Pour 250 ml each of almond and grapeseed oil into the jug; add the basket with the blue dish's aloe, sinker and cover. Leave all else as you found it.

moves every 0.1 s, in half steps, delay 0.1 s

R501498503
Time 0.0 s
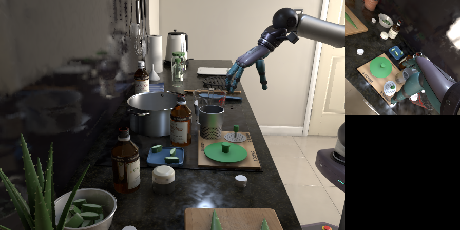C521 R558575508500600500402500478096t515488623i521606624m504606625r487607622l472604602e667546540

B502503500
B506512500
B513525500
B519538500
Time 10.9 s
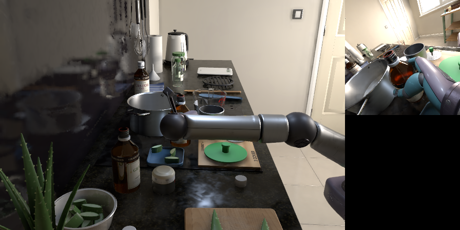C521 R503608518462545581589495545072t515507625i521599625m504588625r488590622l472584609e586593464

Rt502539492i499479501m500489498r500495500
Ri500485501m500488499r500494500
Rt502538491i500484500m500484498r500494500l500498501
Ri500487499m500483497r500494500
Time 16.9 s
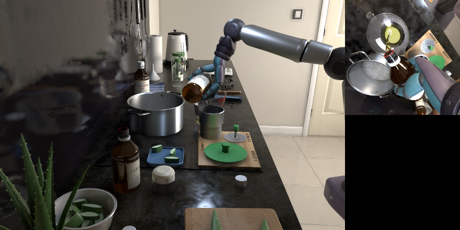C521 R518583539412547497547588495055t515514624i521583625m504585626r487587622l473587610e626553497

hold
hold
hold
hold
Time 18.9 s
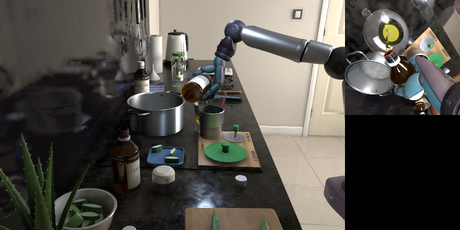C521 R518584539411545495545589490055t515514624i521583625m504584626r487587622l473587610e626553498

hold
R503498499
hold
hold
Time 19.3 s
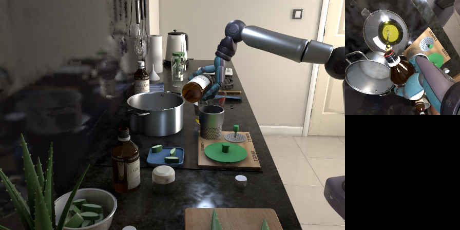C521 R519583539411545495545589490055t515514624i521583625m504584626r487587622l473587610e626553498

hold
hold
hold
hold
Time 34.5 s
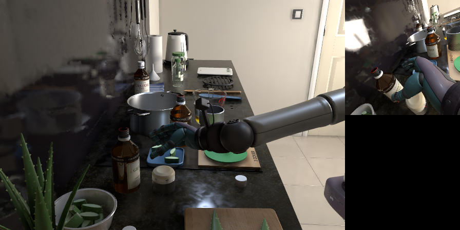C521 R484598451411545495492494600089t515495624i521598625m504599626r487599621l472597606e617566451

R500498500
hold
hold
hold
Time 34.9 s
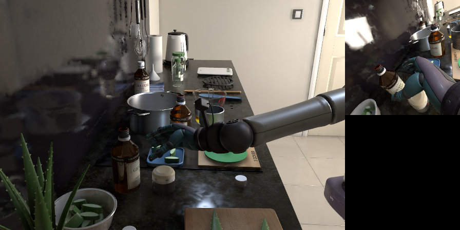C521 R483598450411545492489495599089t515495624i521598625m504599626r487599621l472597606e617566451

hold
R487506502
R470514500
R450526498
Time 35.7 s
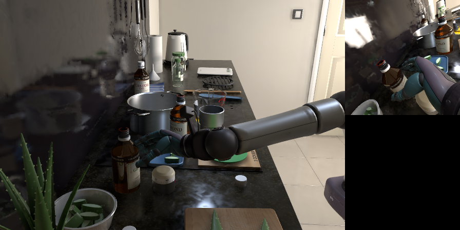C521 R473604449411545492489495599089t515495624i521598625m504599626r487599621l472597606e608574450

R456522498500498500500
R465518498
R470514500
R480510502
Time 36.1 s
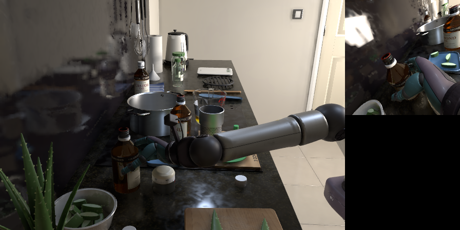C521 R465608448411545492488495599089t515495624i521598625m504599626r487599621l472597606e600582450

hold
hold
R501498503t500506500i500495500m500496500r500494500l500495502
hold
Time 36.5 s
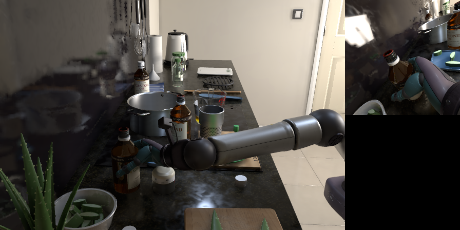C521 R462609448411545492488495599089t515495624i521598625m504599626r487599621l472597606e597585450

Ri500495500m500496500r500494500l500495502
Rt500505500i500495500m500496500r500494500l500494501
Rt500505500i500495500m500495500r500494500
Rt500505500i500495500r500494500l499497500
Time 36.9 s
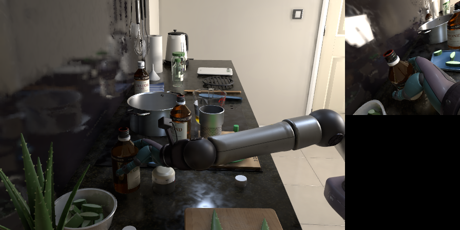C521 R462609448411545492488495599077t515501624i521592625m504594626r487592621l473589609e597585450

Rt500505500i500495500m500495500r500494500l499505499
Rt500505500i500495500m500495500r500494500
Rt499500500i500495500m500495500r501500500
Ri500495500m500495500
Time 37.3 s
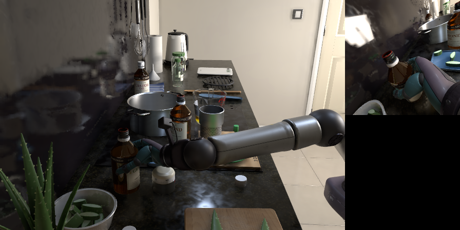C521 R462609448411545492488495599067t516505624i521586625m504588626r487586621l473587610e597585450

Ri500495500m500495500
Ri500501500m500495500
Rt500509500i500497500m500499499r500499500
Rt501525499i500490499m500496499r500497500l500501500
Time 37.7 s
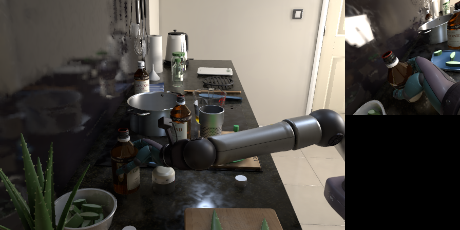C521 R462609448411545492488495599065t515503624i521583625m504584626r488587621l473589609e597585450

Rt502538494i499481497m500491498r500495500l499500500
Rt502540492i499479497m500489498r500494500
Rt502540492i499477497m501486498l500499500
Rr500493500l500499500
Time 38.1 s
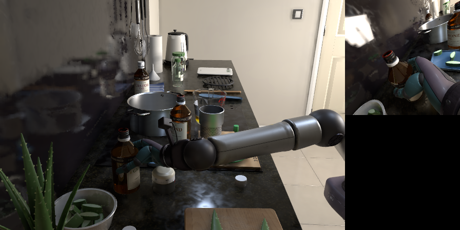C521 R462609448411545492488495599059t515509624i521582625m504584625r488586621l472589609e597585450

Rt502538492i500477496l500498500
hold
hold
Rt502539491i499478496l500498500
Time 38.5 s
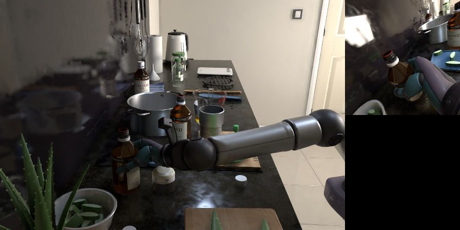C521 R462609448411545492488495599058t516509624i522581625m504583625r488585621l472587609e597585450

hold
hold
hold
Rl500499500
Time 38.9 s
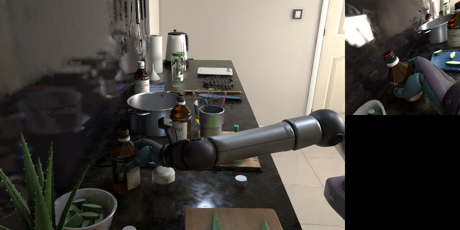C521 R462609448411545492488495599058t516509624i521581625m504583625r488585621l473585609e597585450

hold
R502496505
hold
Rl500499500
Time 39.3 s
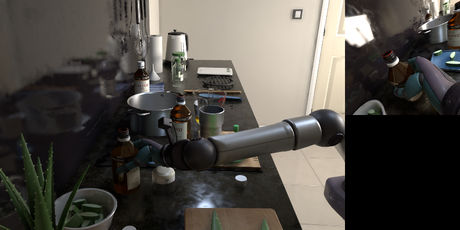C521 R462609448411545492488495599058t516509624i521581625m504583625r488585621l473584609e597585450

hold
hold
R502476501
R505454504
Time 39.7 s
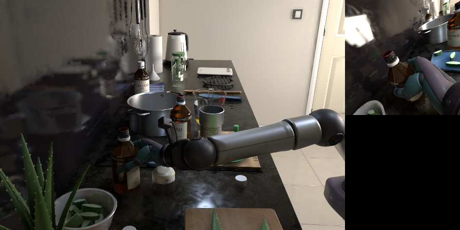C521 R462609448411545492488495599058t516509624i521581625m504583625r488585621l473583609e597585450

R514424515496502501500
R526404530492502499500
R539392545486502497500
R548386557484502497500e537432551
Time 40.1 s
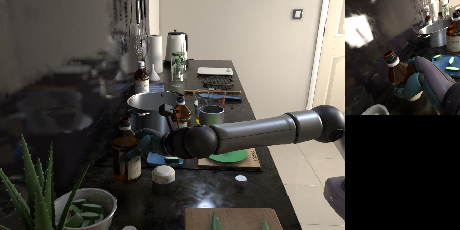C521 R463600450411545492489497599058t515509624i521581625m504583625r488585621l473583609e598582452

R556388566482502496500
R558390571480504495500
R564400577479504495500
R570412585477504494500
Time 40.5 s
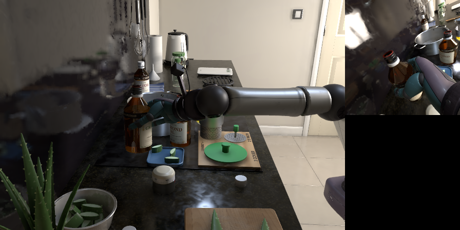C521 R472581460412546488491507599058t515509624i521581625m504583625r488585621l473583609e606570461

R577430596473504493500
R582446600470504494500
R586464606470506494500
R589480609470506494500
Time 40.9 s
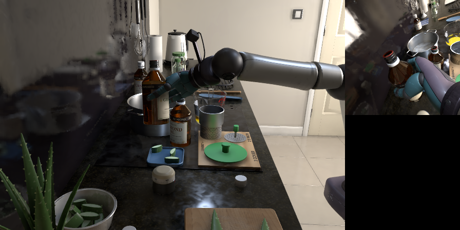C521 R484569475413547484494522597058t515509624i521581625m504583626r488585621l473583609e617559471

R591490610469506491500
R591496612469506491500
R589496609469506491500
R589498609469506491500
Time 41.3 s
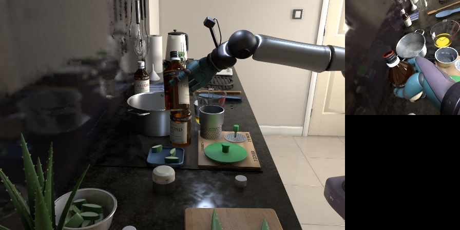C521 R499567493414547478498539592058t515509624i521581625m504583626r488586622l473583609e632551481

R589500609468506493500
R589506609468506493500
R590514607470506494500
R588522607471506492500
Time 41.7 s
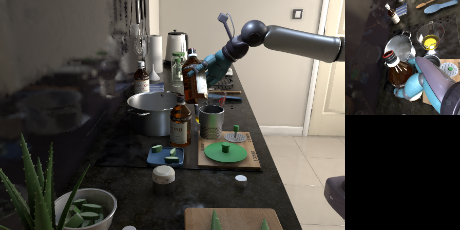C521 R513567511415545473503556583058t515509624i521581625m504583626r488586622l473583609e644547487

R587532604471504492500t504538491m499487497r501493499l500498500
R582536600471504492500
R569534583477504494500
R552526563482504496500
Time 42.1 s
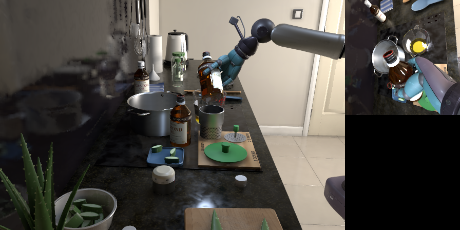C521 R528572528416543467507569572058t516509624i521581625m503583625r488585621l473582609e651546489

R532514536
hold
R507500505
R503498499499500497500
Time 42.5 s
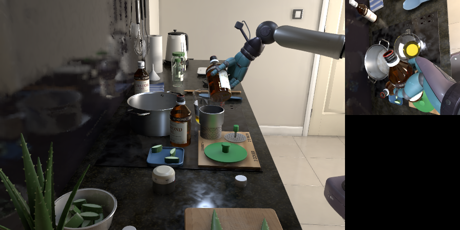C521 R534576537416542465510574567058t516509624i521581625m503583625r488585621l473582609e652546489

R503498499
Rt502538492m501487498l500498500
hold
hold
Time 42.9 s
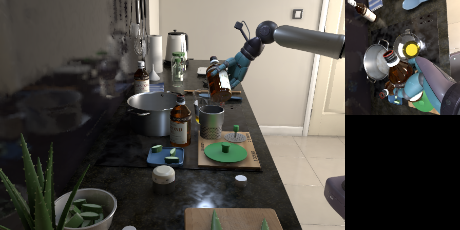C521 R534576536417543465510574566058t516509624i521581625m503583625r488585621l472582609e652546489

hold
hold
R503498499
hold
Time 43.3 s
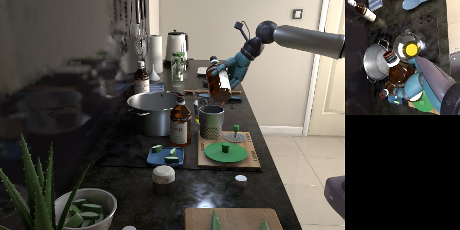C521 R534576536417543465510574566058t516509624i521581625m504583626r488585621l472582609e652546489

hold
R504502499492500499500
R504508499484498499500
R504510499476498496500t501538491l500498500
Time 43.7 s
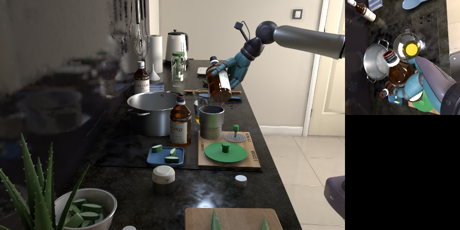C521 R534576536417542465510575566058t516509624i521581625m504583626r488585621l472582609e652546489

R503512497472498495500
R503512497468498495500
R504516495464498494500
R503516497461498495500t503542490i499475496m501485497r500494500l500497500
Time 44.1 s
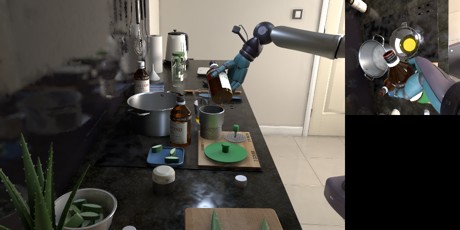C521 R535579535418539458512583554058t515509624i521581625m504583626r488585621l472582609e648547491

R503516497461498495500
R503510499465500496500
R504508499468500495500r500495500l501496501
R504506499472500497500
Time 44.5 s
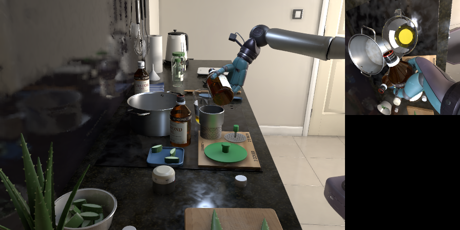C521 R535581534419531450514593534058t516509624i521581625m504583626r488585621l472581609e643548494

R504506501476500496500
R502502501484500499500i500475495l500498500
hold
hold
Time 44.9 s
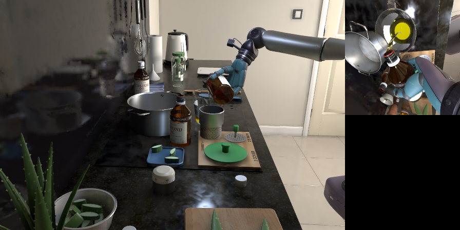C521 R535582534420525446516597521058t516509624i521581625m504583626r487585622l472581609e640549496

hold
R504496499
hold
hold
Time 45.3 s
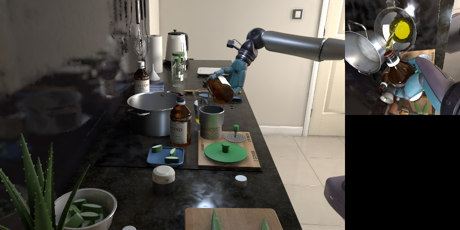C521 R535582534420524445516597519058t516509624i521581625m504583626r488585622l472581609e640549496

hold
hold
hold
hold
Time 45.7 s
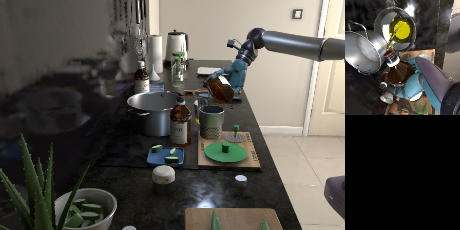C521 R535582534420524445516597519058t516509624i521581625m504583626r488585622l472581609e640549496

hold
hold
hold
hold
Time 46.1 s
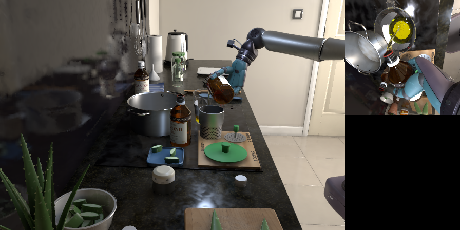C521 R535582534420524445516597519058t516509624i521581625m504583626r488585622l472581609e640549496

hold
hold
hold
R503498499498498499500
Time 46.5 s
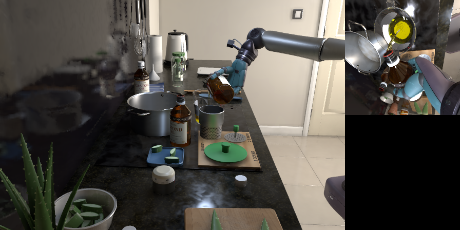C521 R535582534420524445516597519058t516509624i521581625m504583626r488585622l472581609e640549496

R503500499494498498500
R502500501492498497500
R502500501490500499500
R503498499490500499500
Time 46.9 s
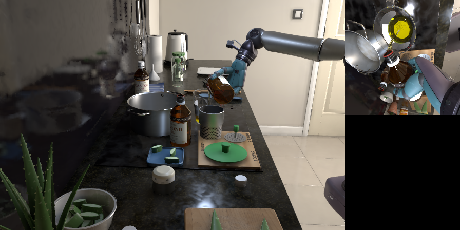C521 R535583534420523444516597517058t516509624i521581625m504583626r488585622l472581609e639549497

R504498499488500498500
R504498501488500498500
R504500501488500498500
R502498501490500499500
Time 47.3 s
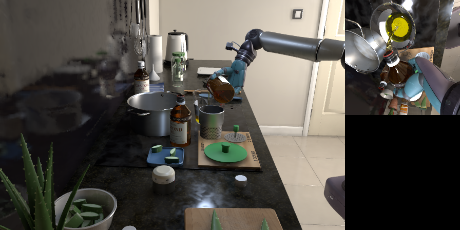C521 R535583534420520443517598511058t516509624i521581625m504583626r488585622l472581609e638549498

R502498501492500499500
hold
hold
hold
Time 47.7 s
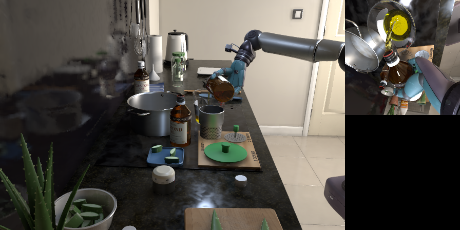C521 R535583534420518442518598506058t516509624i521581625m504583626r488585622l472581609e637550499

hold
hold
hold
hold
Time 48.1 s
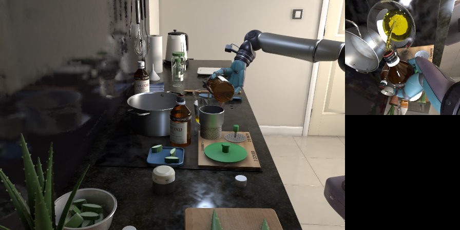C521 R535583534420518442518598506058t516509624i521581625m504583626r488585622l472581609e637550499

hold
hold
hold
hold
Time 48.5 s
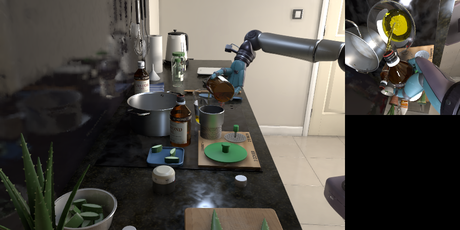C521 R535583534420518442518598506058t516509624i521581625m504583626r488585622l472581609e637550499

hold
hold
hold
hold
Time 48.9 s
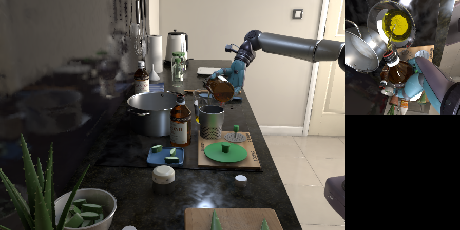C521 R535583534420518442518598506058t516509624i521581625m504583626r488585622l472581609e637550499

R503498499502500501500
hold
hold
R503498499502500501500
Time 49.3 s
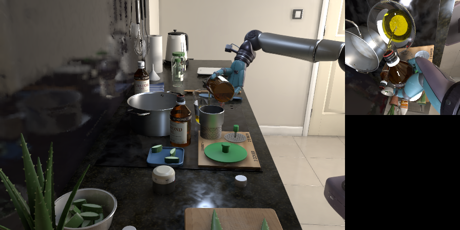C521 R535583534420518442517598506058t516509624i521581625m504583626r488585622l472581609e637550499

hold
hold
hold
R504498501
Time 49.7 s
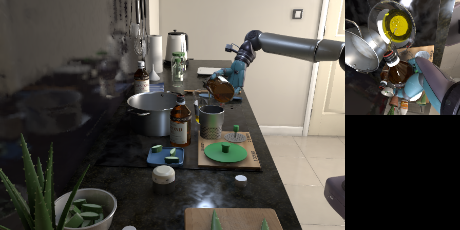C521 R535583534420518442517598507058t516509624i521581625m504583626r488585622l472581609e637550499

hold
hold
hold
hold
